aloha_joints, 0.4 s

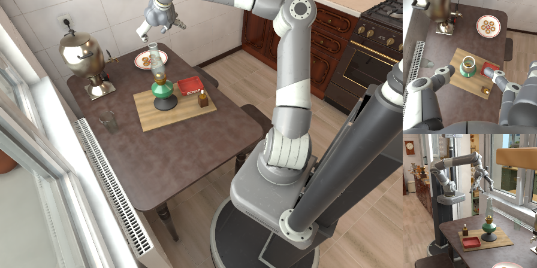R joints 67 51 100 87 -99 87 105, 719 -152 1171, 55 -13 -83, -22 -97 1, 67, tips 0 -46 176, 30 125 157, 0 43 178, -30 125 157. Torso joints 678. Base. Camera 1 469 1656, 40 -48 -78, -81 -59 -5
[1.174, 0.893, 1.739, 1.518, -1.721, 1.519, 1.837, 0.44, 0.000, -0.046, 0.176, 0.030, 0.125, 0.157, 0.000, 0.043, 0.178, -0.030, 0.125, 0.157, 0.678, 0.000, 0.000, 0.000]

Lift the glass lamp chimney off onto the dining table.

[1.143, 0.959, 1.685, 1.552, -1.776, 1.456, 1.901, 0.33, 0.000, -0.038, 0.176, 0.030, 0.125, 0.156, 0.000, 0.035, 0.178, -0.030, 0.125, 0.156, 0.678, 0.000, 0.000, 0.000]
